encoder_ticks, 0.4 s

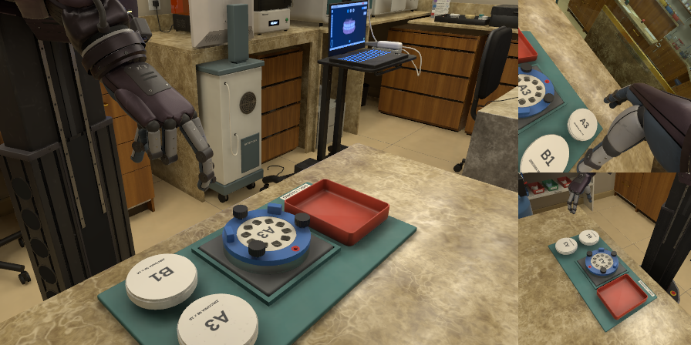R joints 122 81 -134 121 60 -55 56, 443 -327 222, -6 1 -100, 99 -10 -6, 81, tips 13 -11 103, 20 89 104, 5 90 105, -9 34 56, -18 33 50. Torso joints 795. Base. Camera 699 -678 427, -34 82 -45, 92 39 0
3434,2969,527,3424,2727,1422,2688,81,13,-11,103,20,89,104,5,90,105,-9,34,56,-18,33,50,795,0,0,2048

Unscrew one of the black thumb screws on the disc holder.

3352,2761,524,3352,2731,1312,3061,81,13,-10,103,20,89,104,5,90,105,-9,34,56,-18,33,50,796,0,0,2048
